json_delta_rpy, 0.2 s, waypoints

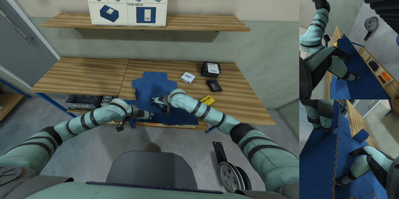R 457 -27 793, 2 1 -100, 56 83 2, 81, tips 14 -9 103, 18 89 104, -1 94 105. L 360 49 843, 33 0 -94, -4 100 -1, 54, tips 12 -6 105, 18 -72 106, 3 -73 105. Base. Head 3 49. Camera 128 5 1364, 56 4 -83, 6 -100 -1

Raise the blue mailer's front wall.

{"right": {"position": {"x": -1.5, "y": -1.5, "z": -7.8}, "rotation": {"roll": -0.4, "pitch": 0.5, "yaw": 0.2}, "grip": 0.90, "thumb": {"thumb_x": -1.0, "thumb_y": 3.2, "thumb_z": 0.5}, "index": {"index_x": 0.1, "index_y": -0.2, "index_z": 0.1}, "middle": {"middle_x": 3.5, "middle_y": -11.5, "middle_z": 2.0}}, "left": {"position": {"x": 20.2, "y": 1.1, "z": -7.4}, "rotation": {"roll": -0.3, "pitch": 5.3, "yaw": 0.5}, "grip": 0.64, "thumb": {"thumb_x": 0.0, "thumb_y": -0.1, "thumb_z": 0.0}, "middle": {"middle_x": -1.3, "middle_y": 2.7, "middle_z": 0.1}}, "base": {"forward": -0.1, "left": 0.2, "turn_left": 0.0}}
